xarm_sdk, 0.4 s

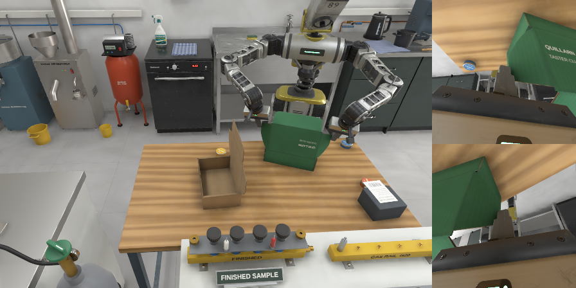R 454 -195 181, -40 16 -90, -12 -98 -12, 0. L 477 141 181, -42 -11 -90, 0 -99 12, 0. Base. Camera 1552 -125 883, -77 -20 -61, -26 97 1
right.set_servo_cartesian([454.2, -195.4, 180.7, -172.4, 24.3, -4.1])
right.set_gripper_position(0)
left.set_servo_cartesian([476.7, 141.0, 180.9, 172.4, 24.4, -3.3])
left.set_gripper_position(0)
base.move(0.0, 0.0, 0.0)

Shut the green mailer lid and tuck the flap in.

right.set_servo_cartesian([436.0, -152.4, 170.4, -172.2, 27.9, -3.9])
right.set_gripper_position(8)
left.set_servo_cartesian([453.1, 100.0, 170.8, 172.1, 27.8, -3.5])
left.set_gripper_position(2)
